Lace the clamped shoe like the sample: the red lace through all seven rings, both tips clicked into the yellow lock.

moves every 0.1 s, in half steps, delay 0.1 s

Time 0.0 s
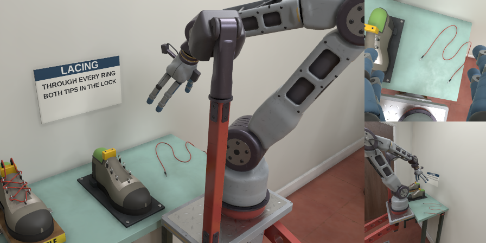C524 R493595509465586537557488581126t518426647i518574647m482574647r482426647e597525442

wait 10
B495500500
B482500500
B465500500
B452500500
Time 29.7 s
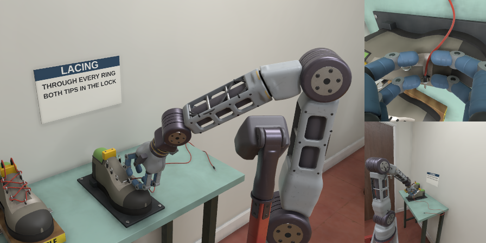C524 R468651479453583529554553434014t519485630i518515631m482515631r482485630e583559450

R490490484506518481500
R488492483507520478500
R488494485507516483500
R492496490504512488500
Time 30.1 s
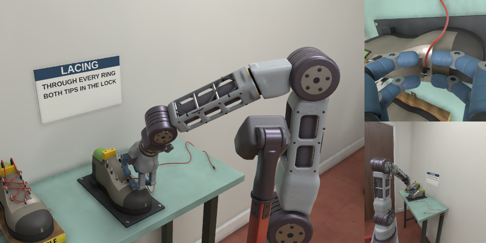C524 R467650476469587538552549430014t519485630i518515631m482515631r482485630e574559450

R497500497504506492500
R497500499
hold
hold
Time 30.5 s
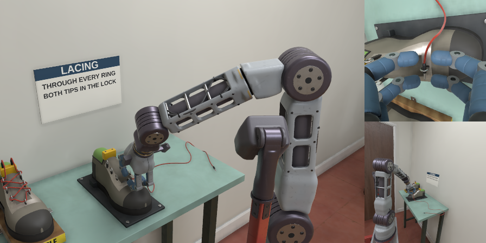C524 R467650476473588540552548429014t519485630i518515631m482515631r482485630e571559450

R498502501497504492500
R496502499494508483500
R491502499491514474500
R489502500491516469500
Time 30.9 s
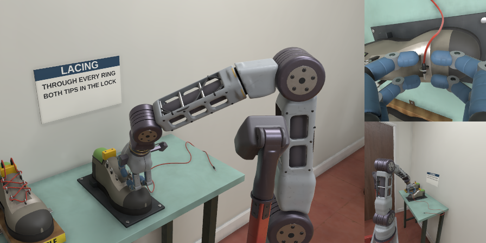C524 R466650475484591538553540425014t519485630i518515631m482515631r482485630e565560451

R490504501491516469500
R492504501493512475500
R494506502497508484500
R499510503
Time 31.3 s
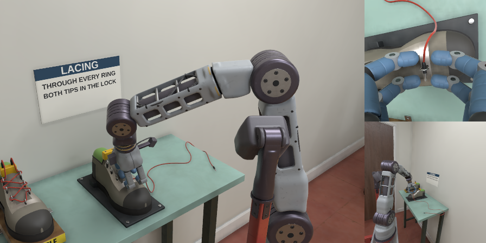C524 R465651475503594534552527419014t519485630i518515631m482515631r482485630e552562451

R501506504499502498500
hold
hold
hold
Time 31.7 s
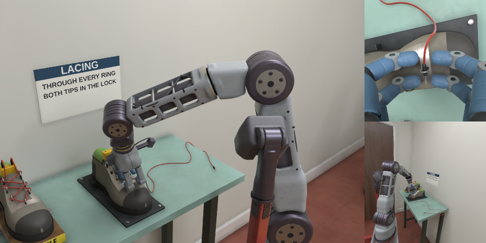C524 R465652476504594533551526418014t519485630i518515631m482515631r482485630e552562451

Rt500504500i500496500m500496500r500503500
Rt500505500i500495500m500495500r500505500
Ri500495500m500494500
Rt500504500i500495500m500494500r500505500
Rt500503500i500495500m500494500r500505500
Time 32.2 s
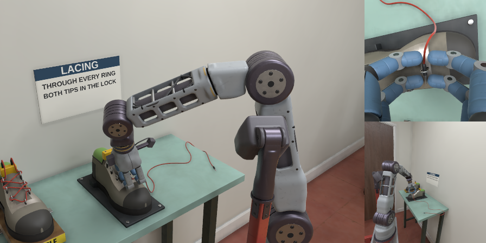C524 R465652476504594533551526418004t519490630i518510631m482509631r482490631e552562451

Rt500503500i500495500m500495500r500505500
Rt500504500i500496500r500504500
Rt500499500i500499499m500498499r500501499
Rt500503497i500493495m500492494r500507495
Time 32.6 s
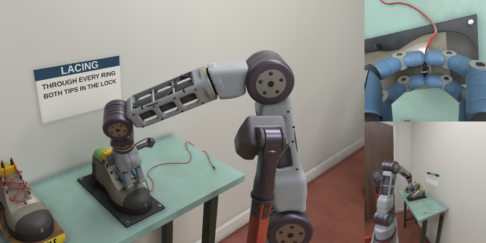C524 R465652476504594533551527418000t519493631i518506631m482506632r482492632e552562451

R500502500t500500498i500497497m500495496r500504497
Rt500506495i500490493m500487491r500512492
Rt500503498i500495497m500492495r500508495
R500502500500494517500t500501500i500499499m500496497r500504497
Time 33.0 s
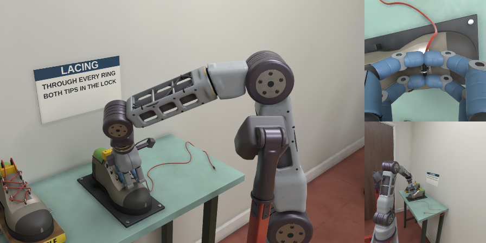C524 R465652476504594533551527418000t519493629i518504629m482506631r482492631e552562451

R501506502500482547500t500500501r500504498
R501504502505476557500
R499502496515478541500
R493500492522484520500t500507496i500490494m500487492r500512492
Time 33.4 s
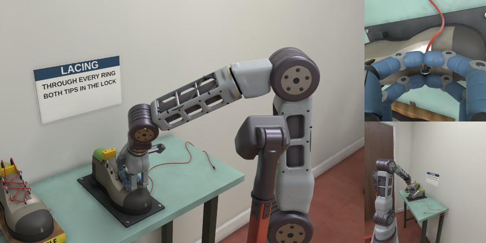C524 R464653476472589536551546427000t519492630i518505630m482506631r482492631e568559451

R490498491522492507500t500512491i500482487m500479485r500521485
R490496489521500495500t500515489i500478483m500475480r500524481
R492494488521506482500i500479484r500524481
R493490487514508478500t500512490i500480484
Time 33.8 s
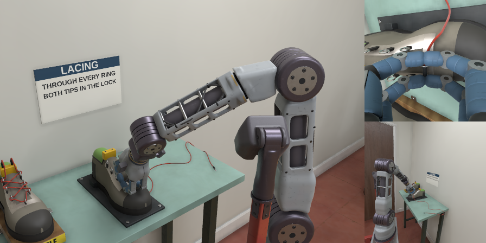C524 R462652474474583549553555436000t519494629i518504629m482506631r482492631e564560450

R495486485499504490500t500508493i500485488m500480485r500520485
R496484482488496502500t500504496i500491493m500485490r500515490
R496484482488490508500t500500499i500497498m500491495r500509495
R493490486492490507500t500497501i500503501m500496498r500504498
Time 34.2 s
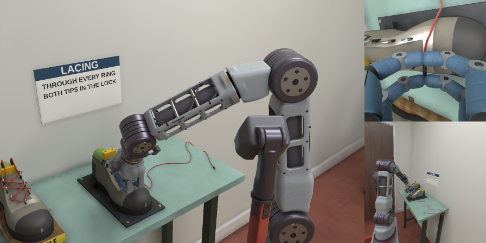C524 R461649471475585545556551434000t519493629i518504628m482506631r482492631e564560449

R497494491495494504500t500497501
Rm500496497
R500500500t500502499i500496498m500492495r500508495
Rt500509494i500487491m500483488r500517488
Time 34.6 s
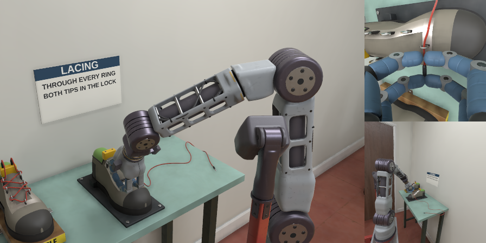C524 R461648470472586543556551435000t519490629i518506629m482506631r482492631e566560450

R500498500t500515490i500480484m500476480r500524481
R494482496497500503500t500512492i500483487m500477481r500523482
R488462489494500506500t500507496i500489492m500482487r500518487
R479436484489500512500t499502499i500494497m500488492r500513492
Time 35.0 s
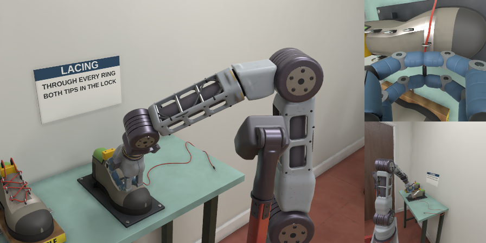C524 R459645469470586541555551434000t519493628i518504628m482506631r482492631e567559450

R472416480484500516500t499498501i500501500m500494496r500507496
R466398476481500519500t500496501i500503501m500496497r500504497
R463390475479500520500i500503501
R463384473479500520500t500501499i500499499m500493495r500507495
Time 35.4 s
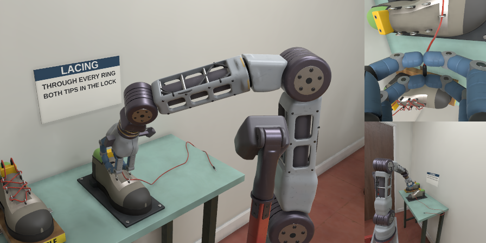C524 R453626464460586531549549428001t519490629i518506628m482506631r482492631e572559450

R463386473479500520500t500509495i500489492m500484489r500516489
R462386471479500520500t500514491i500481486m500477482r500524482
R462386471478500523500t500512493i500484488r500523483
R463386473478498523500t500506496i500489493m500482487r500518488
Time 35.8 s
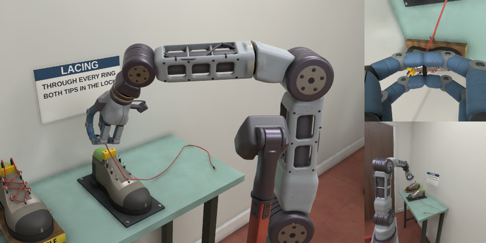C524 R445602458447583518542544421000t519493627i518504627m482506631r482492631e572559450

R463388473480498522500t500502499i500495497m500487492r500512492
R461388474479500520500t500497502i500501501m500494497r500506497
R460388472479500520500t500496502i500504502m500496498r500504498
R463388473478500521500
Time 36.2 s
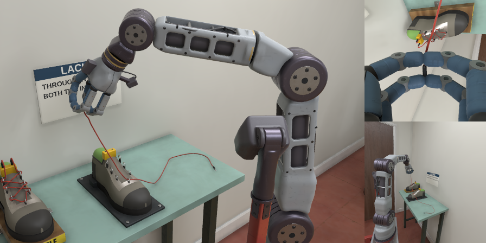C524 R437578452436577506537538415000t519491629i518506628m482506631r482492631e567559450

R463390473480500522500t500501500i500499500m500493496r500507496
R466402476481500519500t500509495i500488492m500484489r500516489
R471418478484500516500t500514490i500480485m500477481r500523481
R479440484488500513500t500512492i500483487r500523482
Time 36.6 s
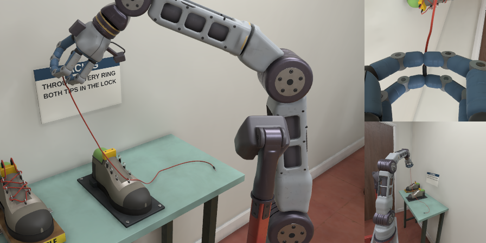C524 R430558446427568497532531411000t519493627i518504627m482506631r482492631e559560450

R485460488493500509500t500506496i500489493m500482487r500518488
R494498496494506500500t500502499i500495497m500488492r500513492
R501534502494512494500t500498501i500501500m500494496r500506496
R506570504491520486500t500496502i500503502m500496498r500504498
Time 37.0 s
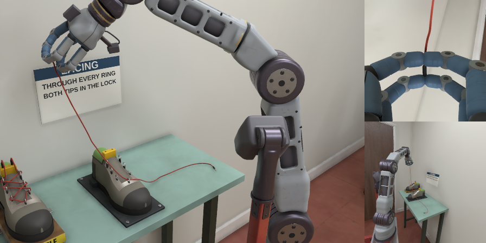C524 R428556445426567496529526408000t519492628i518504627m482506631r482492631e557561450

R508592506487528481500i500503502
R511610507485534476500t499500500i500499500m500493496r500507496
R512620509484536474500t500508495i500489492m500484489r500516489
R510624509484538472500t500514490i500481485m500477481r500524481
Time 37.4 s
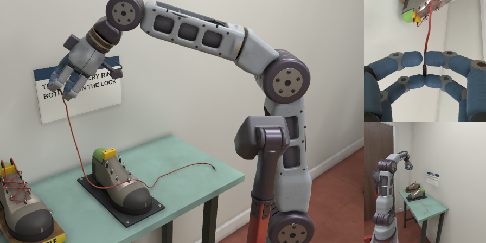C524 R430578447437577504510514402000t518491628i518504627m482506631r482492631e559560449

R510624509482538472500t500512492i500484488r500523482
R510626509484538472500t500507496i500489493m500482487r500518487
R512624509484538472500t500502499i500495497m500488492r500513492
R510624509484538472500t500498501i500501501m500494496r500506496
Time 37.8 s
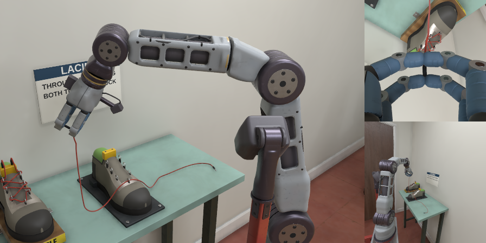C524 R433604449455589509485502401000t519493627i518504627m482506631r482492631e554561449

R508624512482540472500t500496502i500504502m500496498r500504498
R504626518482540472500
R498624524484538472500t500501500i500499500m500493496r500507496
R487620536484538472500t500508495i500489493m500484489r500516489
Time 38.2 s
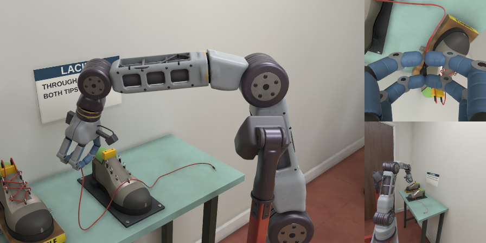C524 R434629452475597507458496409001t519490629i518507629m482506631r482492631e544564450

R480616545482540472500t500514491i500480485m500477481r500524482
R473612554482540472500i500483487r500523482
R466606559484536474500t500506496i500489493m500482487r500518487
R461594563488530477500t499502499i500495497m500487492r500512492
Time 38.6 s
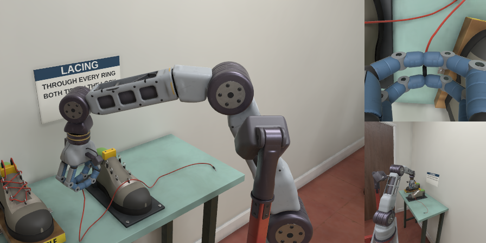C524 R430652462495600499434496425000t519493627i518504627m482506631r482492631e525573455

R456580562490524482500t499498501i500501501m500494496r500506496
R455560558492516490500t500496502i500504502m500496498r500504498
R454544556496508495500
R455530552t500501500i500500499m500493496r500507496
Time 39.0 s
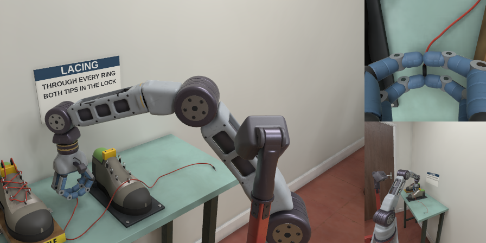C524 R421665474504600493425498434001t519489629i518507629m482506631r482492631e509584463

R456528549t500508495i500489493m500484489r500516489
R457526547t500514491i500481486m500477481r500524482
R459526546i500483488r500523482
R467520537t500506496i500489493m500482487r500518487
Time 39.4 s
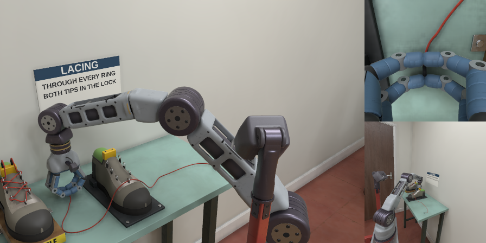C524 R412671484504600493425499434000t519493627i518504627m482506631r482492631e500594468

R476516528t500502499i500495497m500487492r500512492
R488508513t500497501i500501501m500494496r500506496
Rt500496502i500504502m500496497r500504497
Rr500504498
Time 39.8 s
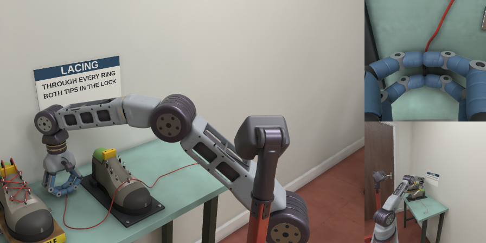C524 R409673488504600493425499434000t519490628i518505628m482506631r482492631e497598470

Rt500501500i500499500m500493496r500507496
Rt500509495i500488492m500484489r500516489
Rt500508496i500488493m500485490r500515490
Rt500500499i500500498m500495494r500506494
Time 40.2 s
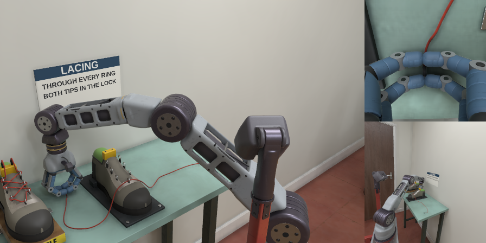C524 R409673488504600493425498434000t519493627i518504627m482506631r482492631e497597470

Rt500490503i500512503m500507499r500495499
Rt500487504i500517504m500512500r500490500
Rt500490502m500513501r500488501
Ri500507502m500508501r500493501
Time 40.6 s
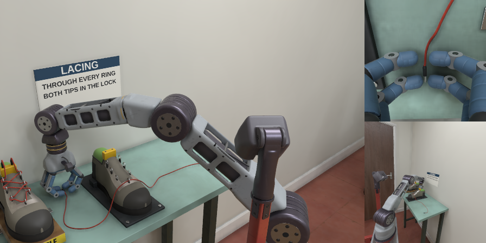C524 R409673488504600493425498434021t519481631i518518630m482515630r482484630e497597470

Ri500502500m500503500
Rt500501500
Ri500499500
hold
R502496499
R502488499503500501500
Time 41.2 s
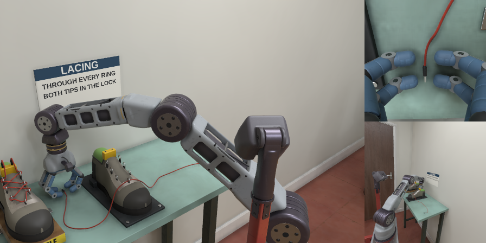C524 R409673488504600493425498434022t519481630i518519631m482518630r482482630e497597470

R505482496505500502500t500501500i500499500
R511484488511500507500
R512490487511500507500
R507494491
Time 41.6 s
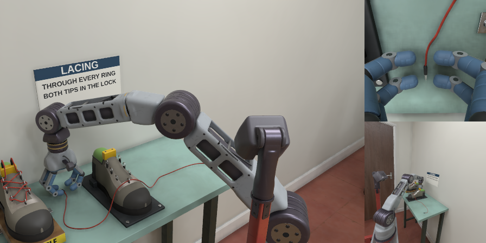C524 R411670486500600499425500433020t519482630i518518631m482518630r482482630e501592467

R502500499
hold
hold
R504512494497500499500
R509522488496500495500
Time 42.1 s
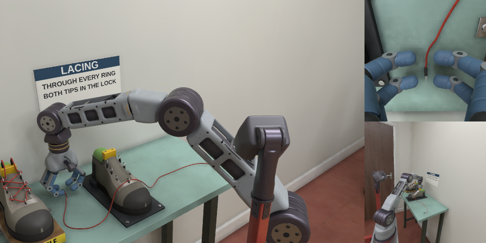C524 R411670486500600500425500434020t519482630i518518631m482518630r482482630e502592467

R509526488
R502518495497500499500
R500508500
hold
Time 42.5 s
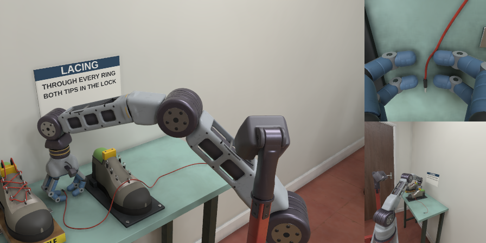C524 R412674484502600497425500434020t519482630i518518631m482518630r482482630e501592467

hold
Rt500503500i500496500m500497500r500503500
Rt500504500i500495500m500496500r500504500
Rt500504501i500495500m500496501r500504501
R500502500t500503501i500495500m500496501r500504501
